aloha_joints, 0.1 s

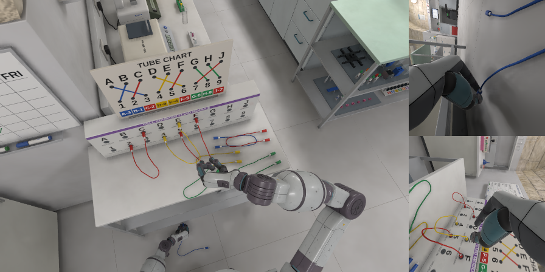R joints 169 50 -71 115 91 -59 -32, 733 -59 1106, 87 4 -50, -2 100 5, 8, tips 21 38 153, 23 78 155, 9 55 92. L joints 54 41 -51 85 118 -18 -150, 658 144 44, 71 -18 -69, 18 98 -6, 0, tips 21 -44 152, 24 -73 154, 9 -56 79. Torso joints 24. Base. Camera 427 47 2002, 42 -13 -90, -29 -96 0
[0.947, 0.715, -0.896, 1.485, 2.054, -0.308, -2.626, 0.00, 0.021, -0.044, 0.152, 0.024, -0.073, 0.154, 0.009, -0.056, 0.079, 2.951, 0.867, -1.246, 1.999, 1.594, -1.037, -0.552, 0.07, 0.021, 0.038, 0.153, 0.023, 0.078, 0.155, 0.009, 0.055, 0.092, 0.024, 0.000, 0.000, 0.000]

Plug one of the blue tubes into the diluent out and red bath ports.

[0.998, 0.861, -1.075, 1.630, 2.008, -0.053, -2.339, 0.00, 0.022, -0.047, 0.152, 0.025, -0.069, 0.153, 0.009, -0.056, 0.079, 2.950, 0.867, -1.246, 2.000, 1.593, -1.036, -0.552, 0.06, 0.021, 0.038, 0.153, 0.023, 0.078, 0.155, 0.009, 0.055, 0.092, 0.025, 0.000, 0.000, 0.000]
